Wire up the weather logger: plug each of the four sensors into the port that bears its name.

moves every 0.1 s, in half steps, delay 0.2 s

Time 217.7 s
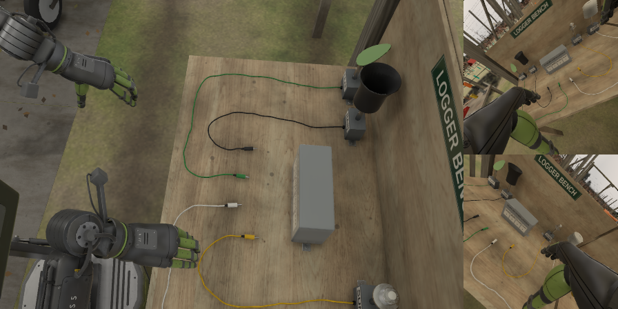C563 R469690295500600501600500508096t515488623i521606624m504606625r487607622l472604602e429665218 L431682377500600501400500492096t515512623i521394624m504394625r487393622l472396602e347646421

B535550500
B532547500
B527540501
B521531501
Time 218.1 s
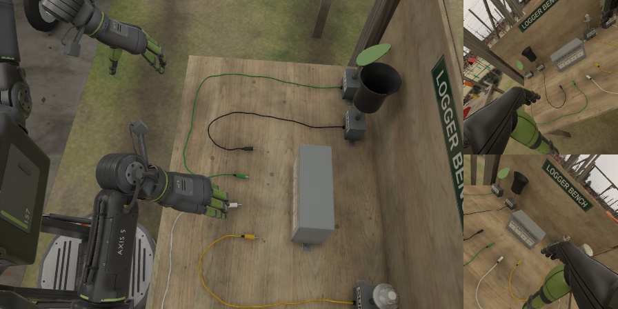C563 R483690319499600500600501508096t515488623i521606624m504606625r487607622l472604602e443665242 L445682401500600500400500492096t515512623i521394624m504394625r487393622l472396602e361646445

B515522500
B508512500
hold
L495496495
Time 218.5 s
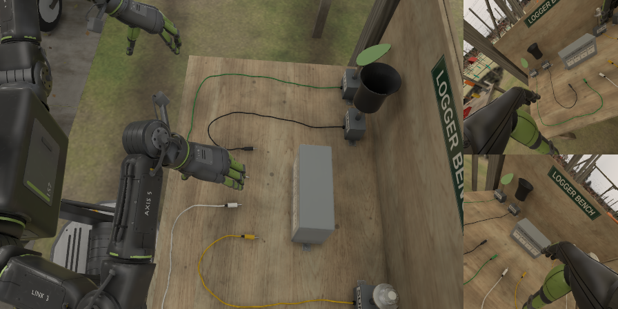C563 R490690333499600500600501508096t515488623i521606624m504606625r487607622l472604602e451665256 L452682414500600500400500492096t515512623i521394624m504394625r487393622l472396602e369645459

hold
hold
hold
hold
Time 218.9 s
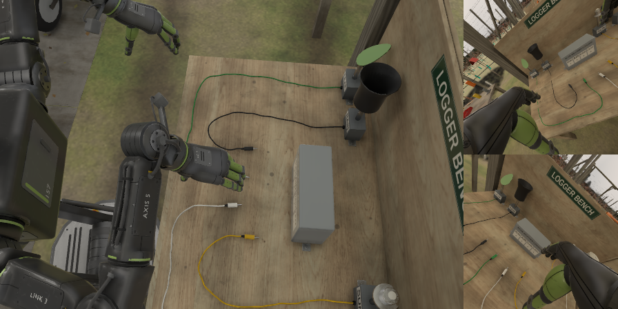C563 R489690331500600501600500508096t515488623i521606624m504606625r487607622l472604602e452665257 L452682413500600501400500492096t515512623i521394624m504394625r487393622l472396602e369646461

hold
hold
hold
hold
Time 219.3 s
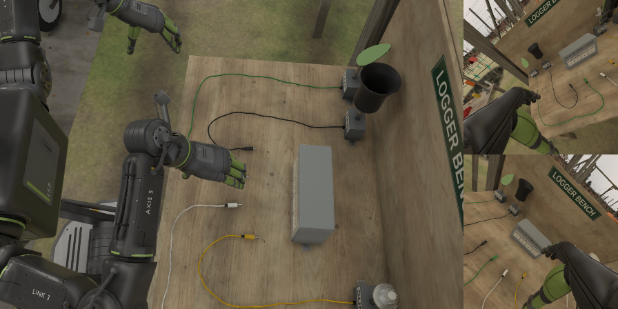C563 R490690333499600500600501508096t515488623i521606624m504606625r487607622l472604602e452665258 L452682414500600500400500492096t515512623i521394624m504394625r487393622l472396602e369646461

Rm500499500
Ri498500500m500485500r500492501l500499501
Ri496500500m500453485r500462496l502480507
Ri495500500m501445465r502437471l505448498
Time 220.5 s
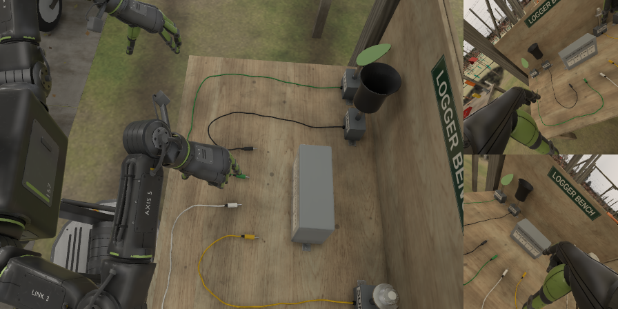C563 R490690333500600500600500508071t515488623i515605624m506543575r490540567l478538560e452665258 L452682414500600501400500492096t515512623i521394624m504394625r487393622l472396602e369646461

R503540505486464484500t500512500i500487500
R502550507485458479500t500513500i500487500
R502558507483456479500t500513500i500488500
R504560509482454476500t500512500i500488500
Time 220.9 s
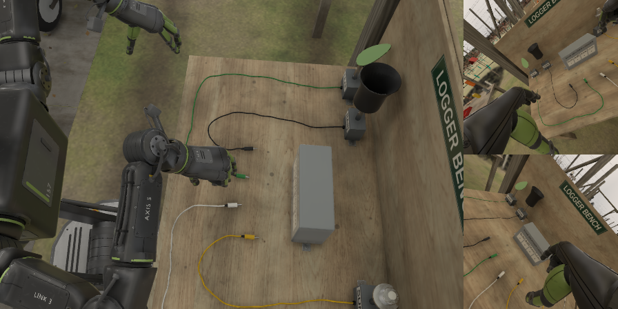C563 R491697334511599493595492529044t515505624i516586625m506543575r490541566l478538560e452669256 L452682414500600501400500492096t515512623i521394624m504394625r487393622l472396602e369646461

R504560509482452476500t500510500i500488500
R504562509482450474500t500509500i500488500e493534473
R504562507480450474500t500509500i500495500
R503562505480452476500t500508500i499496500
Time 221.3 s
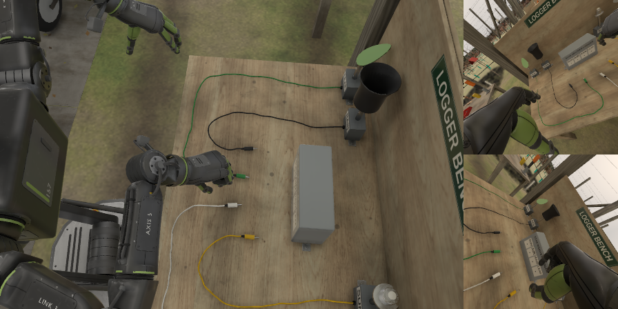C563 R493710336532594487577483562023t515519624i516571625m506543574r490541566l478538560e452677251 L452682414500600501400500492096t515512623i521394624m504394625r487393622l472396602e369646461

R503562505482454476500t500503499i500494499m500500499l501501499
R504562507484454477500t500503500i500498500m500501500
R505564505482450476500t500506499i501494499m500500499
R505562504482450476500t500501500i500501500m500500501
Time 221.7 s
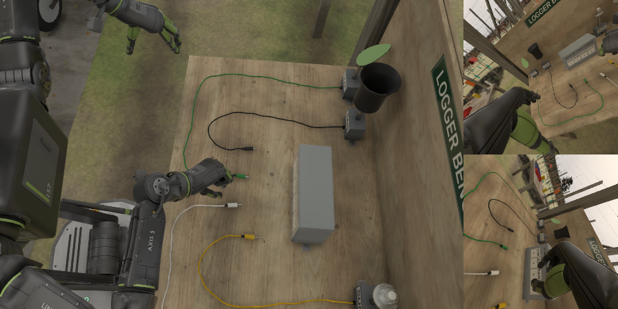C563 R495724338553584489546482587011t515527624i515564625m506543574r490541566l479539560e451684246 L452682414500600501400500492096t515512623i521394624m504394625r487393622l472396602e369646461

R505556504484456477500e490516483
R505556504485458479500
R505556504484462481500
R506564502489472487500
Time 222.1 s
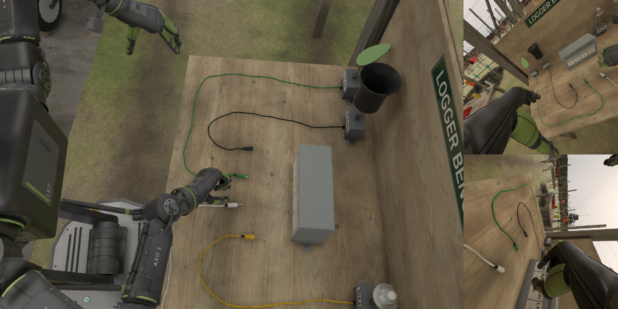C563 R497737340569573500511489599010t515529624i516564625m506543575r490541566l479539559e448690242 L452682414500600501400500492096t515512623i521394624m504394625r487393622l472396602e369646461

R506570502496486493500
R506568500
R504550499
R502530501
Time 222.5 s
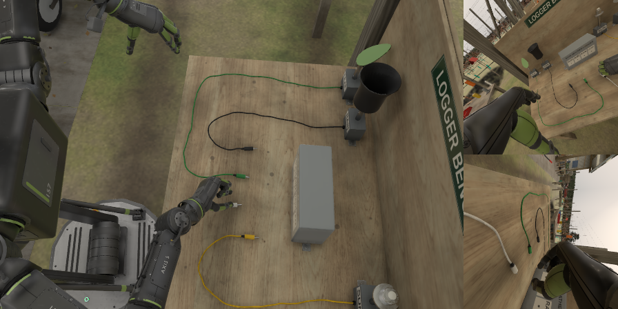C563 R499751341574567508493496600010t515528624i516565625m506543575r490541566l479539559e448696242 L452682414500600501400500492096t515512623i521394624m504394625r487393622l472396602e369646461

R500514500
R498504499
hold
hold
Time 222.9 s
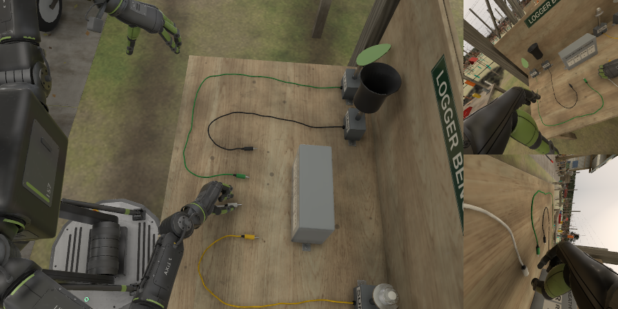C563 R500757341574567508494496600010t515528624i516565625m506543575r490541566l479539559e448703243 L452682414500600501400500492096t515512623i521394624m504394625r487393622l472396602e369646461

hold
hold
R499496498
R497496497
R497496497
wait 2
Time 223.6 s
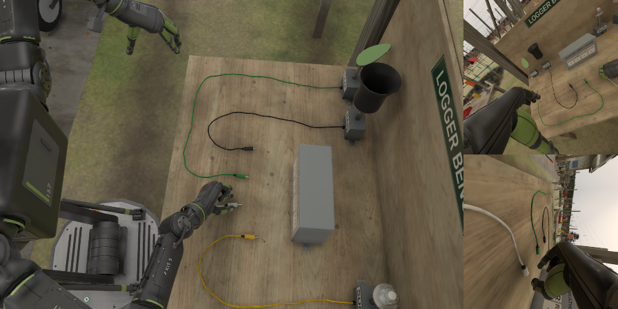C563 R500757341574567508494496600010t515528624i516565625m506543575r490541566l479539559e448703243 L452682414500600501400500492096t515512623i521394624m504394625r487393622l472396602e369646461

R498508499
R498520501500502500500
R498532501
R498538501
R496530499
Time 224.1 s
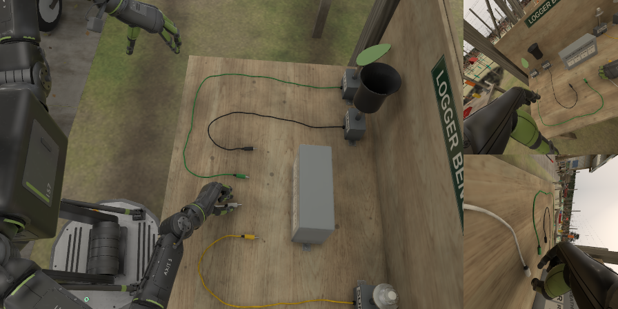C563 R500759341574567507494496600010t515528624i516565625m506543575r490541566l479539559e447704244 L452682414500600501400500492096t515512623i521394624m504394625r487393622l472396602e369646461

R497516497
R499506498
hold
Rt502504499i500497499m500500499
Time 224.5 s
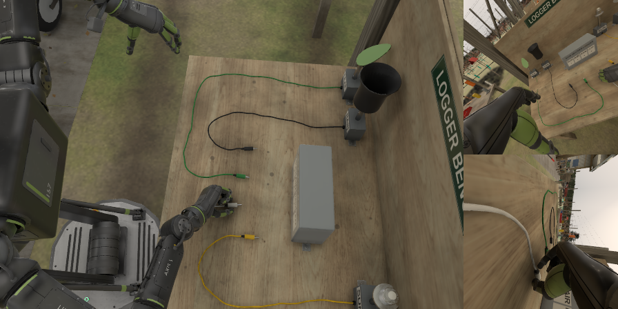C563 R499765342574567507495496600010t514529624i516565625m506543575r490541566l479539559e447709244 L452682414500600501400500492096t515512623i521394624m504394625r487393622l472396602e369646461

Rt502510498i501491498m500500497r500500498l500500498
Rt503517495i502485495r500500497
R499504498499500502500t503517495i503484495m500500497r500500497l500500497
R499506498498502501500i502485495m500500497r500500497
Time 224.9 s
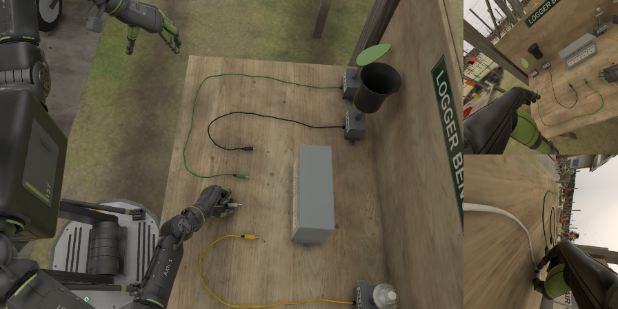C563 R499765342574566507495496600006t513531623i515562624m506543574r490541565l479539559e447710244 L452682414500600501400500492096t515512623i521394624m504394625r487393622l472396602e369646461

Rm500500497r500500497l501501498
Rt502513496m500500497r500500497l501501498
Rt503514496i503485495m500500497r500500497l501501498
Rm500500497l500500498
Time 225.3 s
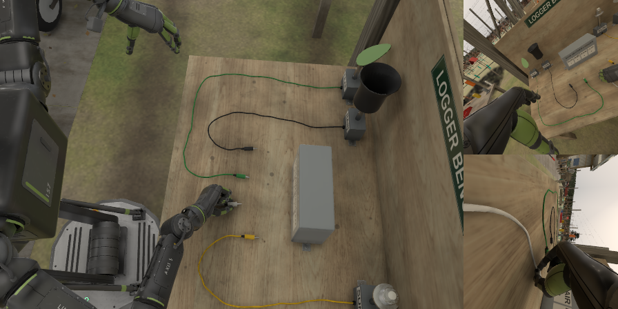C563 R499765342574567506495496600000t514536622i516559624m507543570r490541561l479540556e447710245 L452682414500600501400500492096t515512623i521394624m504394625r487393622l472396602e369646461

Rt503515495i503484494m500500497r500501497l500500498
hold
Rt502516495m500500497l500501498
hold
Rm500501498r500501499
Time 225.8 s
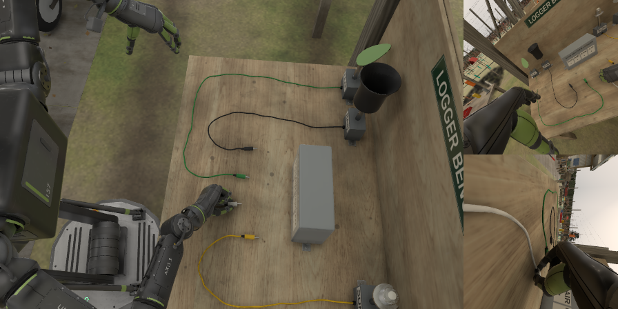C563 R499765342574566506495496600000t515537623i516559624m507544565r490541557l479541553e447710245 L452682414500600501400500492096t515512623i521394624m504394625r487393622l472396602e369646461

R499504496
R499486496499500502500
R503466497
R525448507502502501500t502512495i502486495m500501500r499501499e518456511
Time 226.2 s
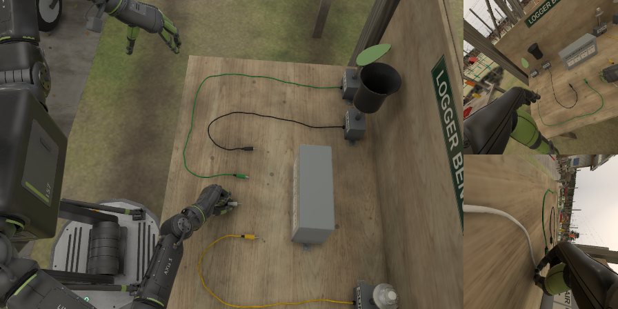C563 R499765342574567506496496600000t514537623i516559624m507544563r490542556l478541551e447710245 L452682414500600501400500492096t515512623i521394624m504394625r487393622l472396602e369646461

R548446515500506500500t502506498i501491498e526450526
R566456524500510500500t501505498i500493498e531458544
R579468530500512500500i500494498
R583474529500512500500t501506498
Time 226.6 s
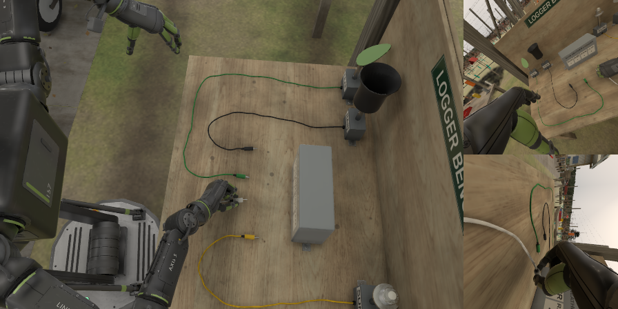C563 R505757343574567505497496600001t514536623i517559625m507545563r490543556l478541551e450702247 L452682414500600501400500492096t515512623i521394624m504394625r487393622l472396602e369646461

R582474527501512498500t501508498i501493498
R571480520501510498500t502510497i502491497
R559488512t502512496i502489496
R543496501t502513495i502487495
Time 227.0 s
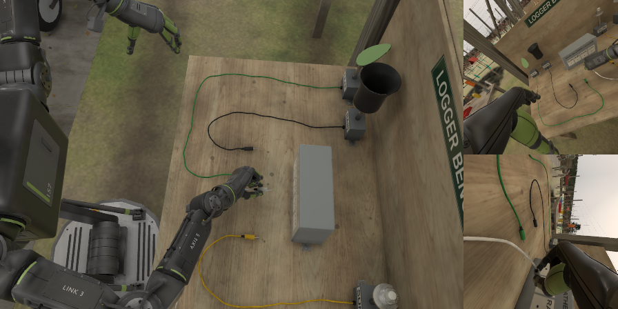C563 R522752350574568498506496600001t514535623i516559625m507545563r490543556l478541551e457696260 L452682414500600501400500492096t515512623i521394624m504394625r487393622l472396602e369646461

R530500498t502511496i502489496
R514502495t501506498i501494498
R505500497
hold
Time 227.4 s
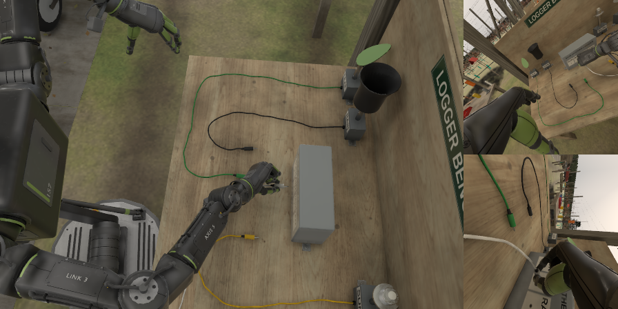C563 R533751351574568496508496600001t515536623i516558625m507545563r490543556l478541551e459693267 L452682414500600501400500492096t515512623i521394624m504394625r487393622l472396602e369646461

hold
hold
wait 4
R502500499501504502500
R506502500501506504500
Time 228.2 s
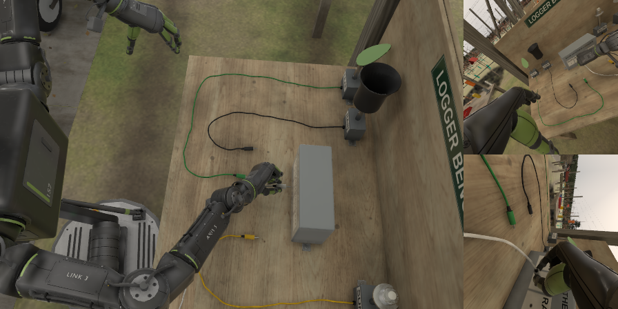C563 R534751351574567497508496600001t514536623i516559625m507545563r490543556l478541551e459693268 L452682414500600501400500492096t515512623i521394624m504394625r487393622l472396602e369646461

R508502500
R510498501
R510498501
R508498500
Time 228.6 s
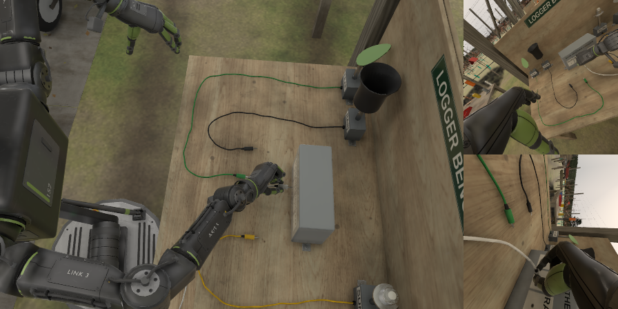C563 R535752351572569495511496599001t514536623i516559625m507545563r490543556l478541551e459693270 L452682414500600501400500492096t515512623i521394624m504394625r487393622l472396602e369646461

R506498500
R507496498
R505496495
hold
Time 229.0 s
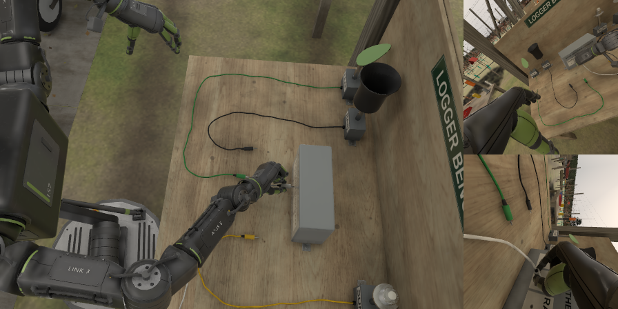C563 R537752352572569495511496599001t515536623i516559625m507545563r490543556l478541551e460692272 L452682414500600501400500492096t515512623i521394624m504394625r487393622l472396602e369646461

R501498496t501508498i501492498
Rt501510497i501490497
Rt502513496i502487495
R502498494t501515495i502485494
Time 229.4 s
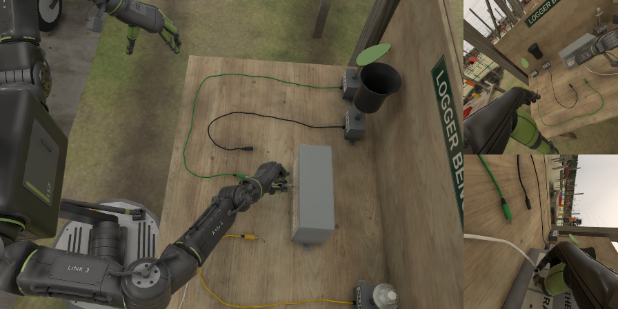C563 R538752352572569495511496599001t515536623i516558625m507545563r490543556l478541551e460692272 L452682414500600501400500492096t515512623i521394624m504394625r487393622l472396602e369646461

R504498495t502517494i503484493
R506498493
R508498494
R506498493i501485494 L499498498
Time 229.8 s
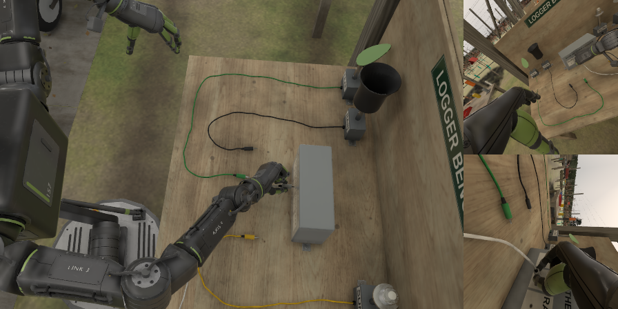C563 R538752352572569495511496599001t515536623i517557624m507545563r490543556l478541551e460692273 L452682414500600501400500492096t515512623i521394624m504394625r487393622l472396602e369646461

R506498493
hold
hold
hold
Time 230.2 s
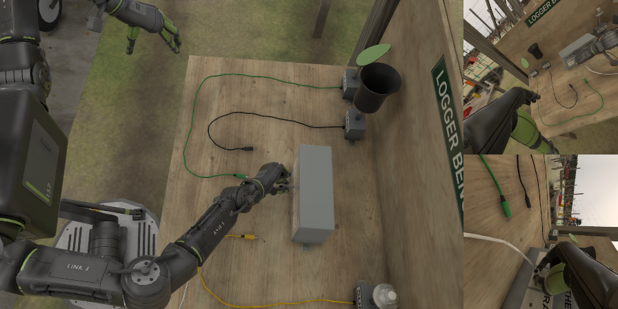C563 R539752351572569495510496599001t515536624i516557624m507545563r490543556l478541551e460691273 L452682414500600501400500492096t515512623i521394624m504394625r487393622l472396602e369646461

R501498496t501509497i501492497
R499498498t500499500i500499500
R498500499501500498500t500498500i500502500
R498502499499498496500t500497500i500504500
R498502499499496496500t500498500
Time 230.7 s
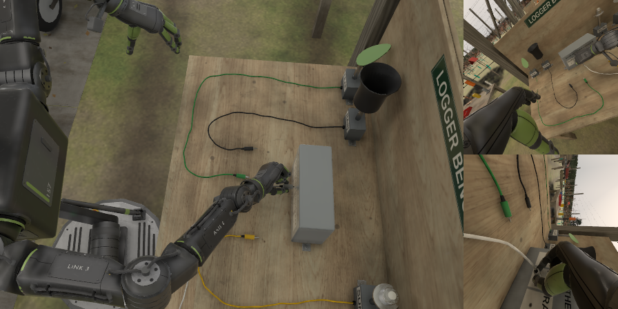C563 R539752352572569495511496599003t515534624i516558624m507545563r490543556l478541551e460691273 L452682414500600501400500492096t515512623i521394624m504394625r487393622l472396602e369646461

R498500499501496496500
R498500499i499500500
R496500499501500498500i500499500
hold
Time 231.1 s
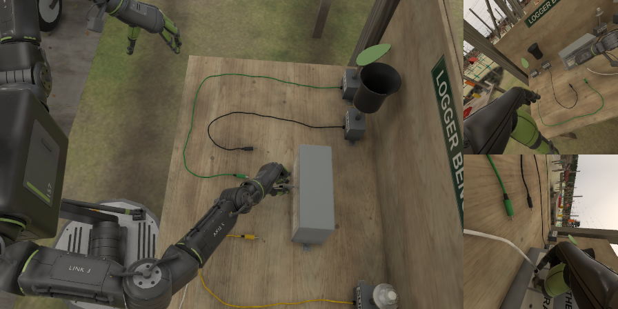C563 R539753352574567497508496600007t515532624i516562624m507545563r490543556l478541551e460693272 L452682414500600501400500492096t515512623i521394624m504394625r487393622l472396602e369646461

hold
hold
R499498498t500504500i499499501m499498512r500497510l501498509
R499500498
Rt500501501i500498501
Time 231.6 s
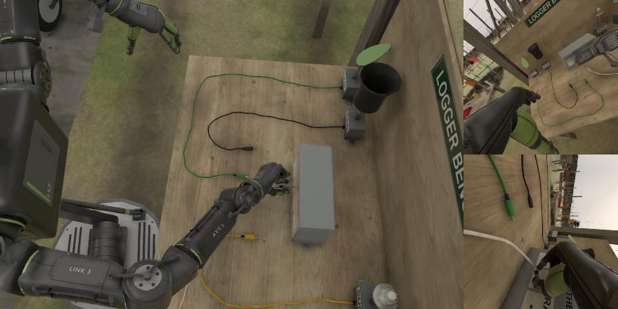C563 R539753352575566497508496600007t515531624i516561624m507545563r490543556l478541551e460694272 L452682414500600501400500492096t515512623i521394624m504394625r487393622l472396602e369646461

Rt500498500i501496500r500500503l500500502
Ri501495500
Rt500498500i500494500
Rt501508498i501494497m500500499
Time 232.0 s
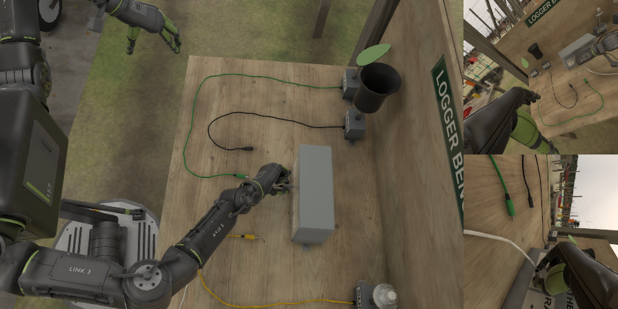C563 R539753352575566497508496600004t515532625i516559626m506543574r490540566l479539560e460694272 L452682414500600501400500492096t515512623i521394624m504394625r487393622l472396602e369646461

Rt502522493i503482491m500500497r500500497l500500498
R499498496t504531487i506473485l501500497
R499496496t504530487m500500497r500500497
R504494495i506472485m500500497r500500497l501501497
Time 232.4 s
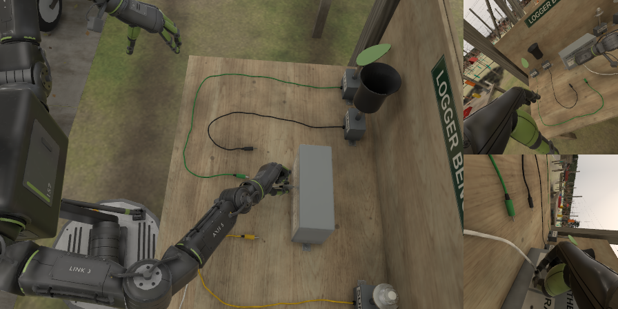C563 R539753352575566497508496600001t515533624i516556625m506544574r490540566l478539559e460694272 L452682414500600501400500492096t515512623i521394624m504394625r487393622l472396602e369646461

R508494494t504530487m500500497r500500497
R511494491t504531485i506470483m500500497r500500497l500500498
R516496488t503532485m500500497r500501497l500500498
R516496488m500500497l500500498
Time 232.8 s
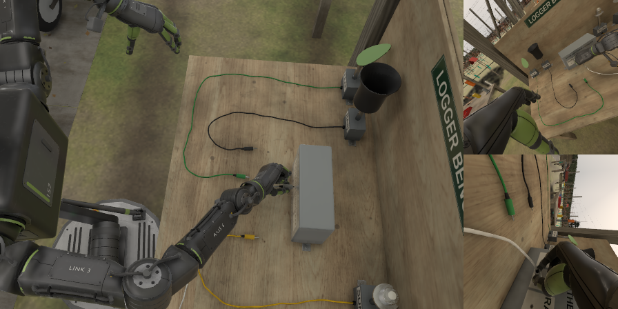C563 R540753352574567497508496600000t515535624i516556625m506544570r490540561l479540556e460693273 L452682414500600501400500492096t515512623i521394624m504394625r487393622l472396602e369646461

R516496488m500500497r500501497l500501498
hold
Rm500500497r500501498l500501498
hold
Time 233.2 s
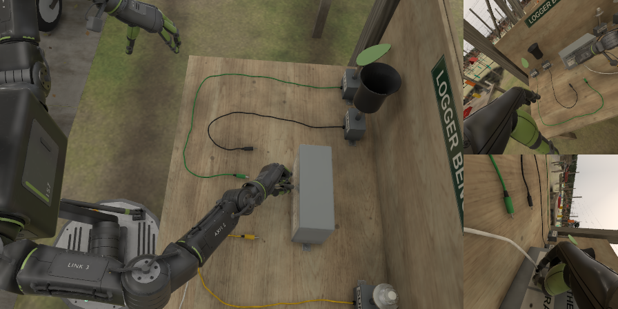C563 R540753352574567497508495600000t516535623i517556625m506544566r490541558l478540553e460692274 L452682414500600501400500492096t515512623i521394624m504394625r487393622l472396602e369646461

hold
R514496487m500501499r500502499
R516496486
R516496486
